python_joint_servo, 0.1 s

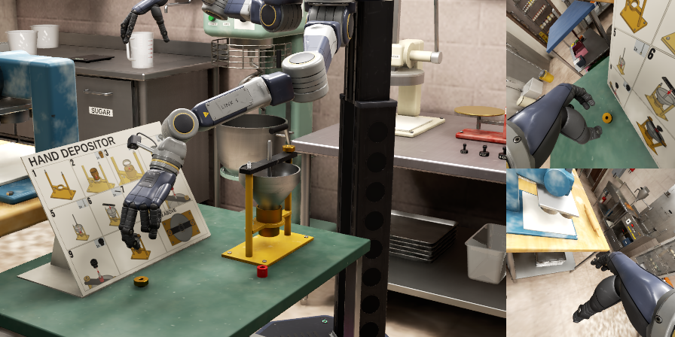R joints 61 96 -62 108 77 -89 45, 483 -238 1197, 0 0 -100, 100 0 0, 96, tips 15 -12 123, 21 106 124, 4 106 125, -13 107 122, -28 104 102. L joints 56 73 -96 40 58 -43 44, 603 572 881, -1 -1 -100, -73 -68 1, 44, tips 15 -17 124, 23 -76 125, 6 -76 125, -10 -40 66, -21 -39 60. Torso joints 644. Base. Camera 764 2041 1419, -25 -93 -26, -97 26 0
right.servo_j([1.066, 1.669, -1.079, 1.883, 1.339, -1.560, 0.794])
right.gripper.move(0.096)
right.move_thumb(0.015, -0.012, 0.123)
right.move_index(0.021, 0.106, 0.124)
right.move_middle(0.004, 0.106, 0.125)
right.move_ring(-0.013, 0.107, 0.122)
right.move_little(-0.028, 0.104, 0.102)
left.servo_j([0.973, 1.268, -1.676, 0.703, 1.008, -0.755, 0.761])
left.gripper.move(0.044)
left.move_thumb(0.015, -0.017, 0.124)
left.move_index(0.023, -0.076, 0.125)
left.move_middle(0.006, -0.076, 0.125)
left.move_ring(-0.010, -0.040, 0.066)
left.move_little(-0.021, -0.039, 0.060)
torso.move(0.644)
base.move(0.000, 0.000, 0.000)

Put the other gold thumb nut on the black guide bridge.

right.servo_j([1.068, 1.669, -1.078, 1.886, 1.340, -1.561, 0.794])
left.servo_j([0.940, 1.251, -1.665, 0.632, 1.013, -0.720, 0.741])
left.move_ring(-0.010, -0.041, 0.065)
left.move_little(-0.021, -0.039, 0.059)
